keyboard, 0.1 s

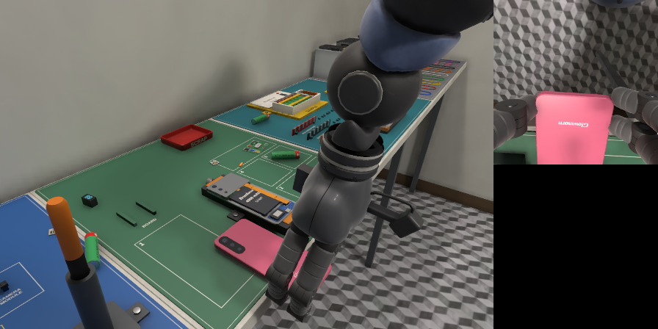R 87 335 300, -9 99 8, -61 1 -79, 68, tips 0 -47 176, 15 44 176, -15 44 176. Base. Camera 349, 0 49 87, 100 -1 0

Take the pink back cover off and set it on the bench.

> x15 thumb 0 -12 3 index 0 8 2 middle 0 8 2
